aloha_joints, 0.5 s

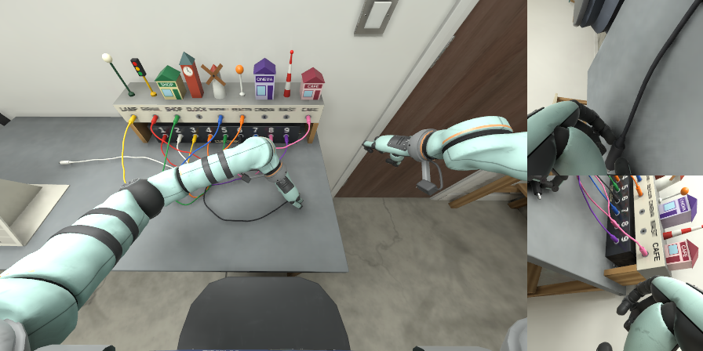R joints 68 101 -66 131 70 -45 26, 479 -316 128, 31 -30 -90, 69 72 0, 23, tips 13 15 90, 13 64 91, 5 37 62. L joints 64 22 -57 89 112 -80 -67, 416 -95 0, 23 -36 -91, 83 56 -1, 10, tips 14 -23 90, 15 -55 91, 6 -37 62. Torso joints 195. Base. Head 0 46. Camera 168 -1 502, 55 0 -83, 0 -100 0
[1.109, 0.377, -0.992, 1.546, 1.953, -1.396, -1.173, 0.12, 0.014, -0.023, 0.090, 0.015, -0.055, 0.091, 0.006, -0.037, 0.062, 1.180, 1.761, -1.159, 2.286, 1.216, -0.791, 0.455, 0.28, 0.013, 0.015, 0.090, 0.013, 0.064, 0.091, 0.005, 0.037, 0.062, 0.195, 0.000, 0.000, 0.000, 0.003, 0.798]

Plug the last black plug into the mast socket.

[1.105, 0.374, -0.993, 1.538, 1.950, -1.394, -1.180, 0.06, 0.014, -0.027, 0.091, 0.015, -0.052, 0.092, 0.006, -0.037, 0.062, 1.180, 1.759, -1.159, 2.283, 1.217, -0.791, 0.452, 0.28, 0.013, 0.015, 0.090, 0.013, 0.064, 0.091, 0.005, 0.037, 0.061, 0.195, 0.000, 0.000, 0.000, 0.005, 0.796]
